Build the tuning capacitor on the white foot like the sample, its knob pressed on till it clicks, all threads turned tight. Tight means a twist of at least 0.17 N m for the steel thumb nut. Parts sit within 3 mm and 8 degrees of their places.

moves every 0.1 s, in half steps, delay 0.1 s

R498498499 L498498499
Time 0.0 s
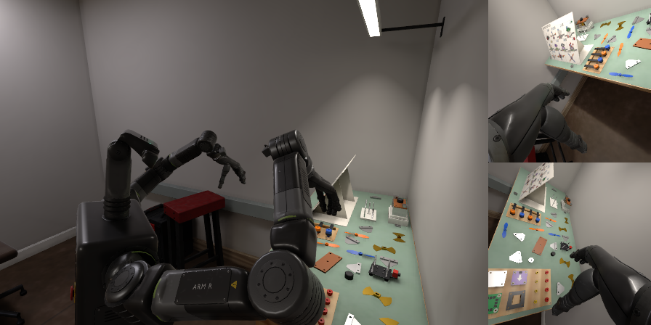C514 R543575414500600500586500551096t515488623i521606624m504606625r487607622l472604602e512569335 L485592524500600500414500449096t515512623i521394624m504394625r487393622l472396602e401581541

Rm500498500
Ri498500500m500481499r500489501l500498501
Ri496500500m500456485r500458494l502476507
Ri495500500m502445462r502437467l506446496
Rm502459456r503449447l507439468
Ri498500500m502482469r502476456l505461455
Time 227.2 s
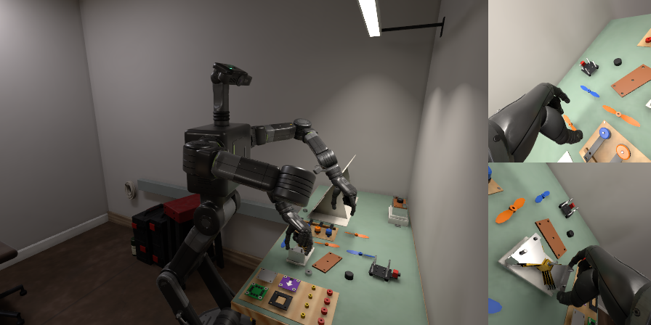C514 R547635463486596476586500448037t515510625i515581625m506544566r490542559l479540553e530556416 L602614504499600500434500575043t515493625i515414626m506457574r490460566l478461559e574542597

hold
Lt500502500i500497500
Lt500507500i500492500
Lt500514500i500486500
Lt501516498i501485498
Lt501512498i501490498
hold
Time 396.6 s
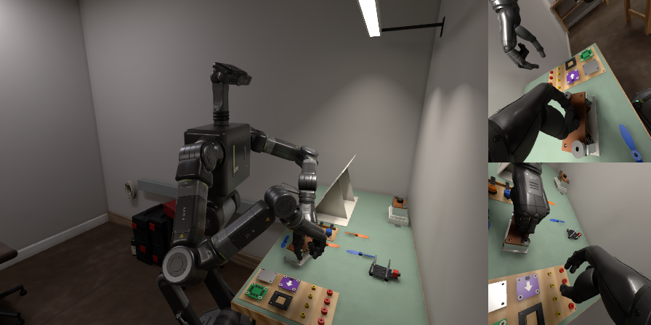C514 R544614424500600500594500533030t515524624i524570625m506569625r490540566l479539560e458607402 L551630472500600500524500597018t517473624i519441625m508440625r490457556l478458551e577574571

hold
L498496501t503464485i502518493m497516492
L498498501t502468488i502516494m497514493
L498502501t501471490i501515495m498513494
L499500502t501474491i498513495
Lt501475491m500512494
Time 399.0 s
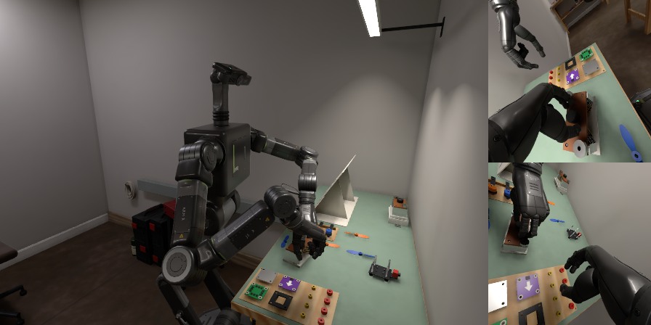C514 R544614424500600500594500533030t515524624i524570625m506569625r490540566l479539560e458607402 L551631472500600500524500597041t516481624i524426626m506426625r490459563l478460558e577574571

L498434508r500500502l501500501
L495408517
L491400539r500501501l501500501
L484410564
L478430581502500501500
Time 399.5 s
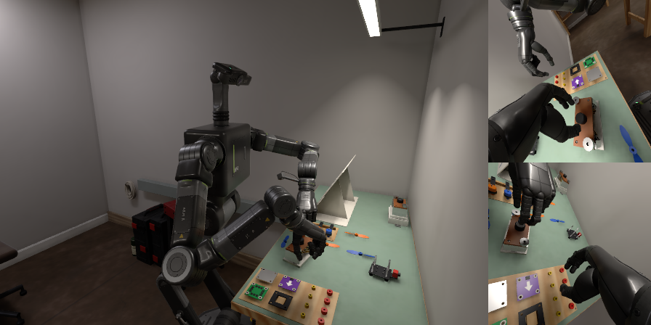C514 R544614424500600500594500533030t515524624i524570625m506569625r490540566l479539560e458607402 L550614476500600500524500597041t516481624i524426626m506426625r490460566l479460559e579563577

L478454583
L482476570
L485496550e487486544
L492504529e492492527
L496504513e496498513
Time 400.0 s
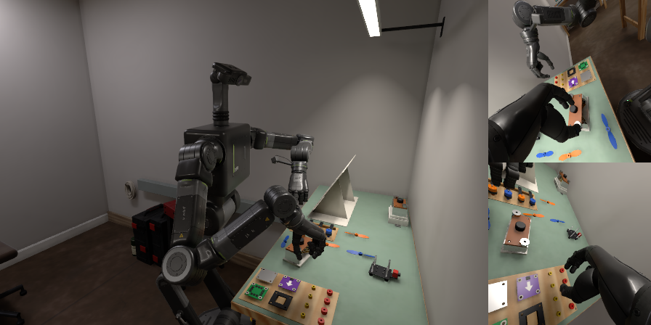C514 R544614424500600500594500533030t515524624i524570625m506569625r490540566l479539560e458607402 L546606493500600500524500597041t516481624i524426626m506426625r490460566l479460559e576559590

hold
hold
hold
hold
hold
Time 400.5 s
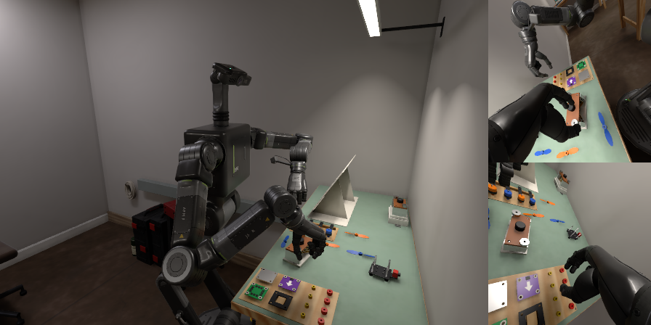C514 R544614424500600500594500533030t515524624i524570625m506569625r490540566l479539560e458607402 L546607493500600500524500597041t516481624i524426626m506426625r490460566l479460559e576559590

hold
hold
hold
hold
hold
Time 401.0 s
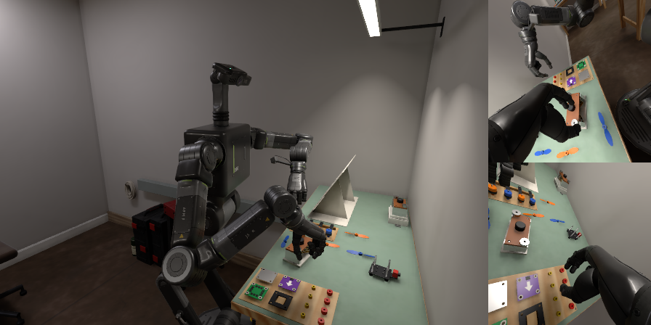C514 R544614424500600500594500533030t515524624i524570625m506569625r490540566l479539560e458607402 L546607493500600500524500597041t516481624i524426626m506426625r490460566l479460559e576559590

done
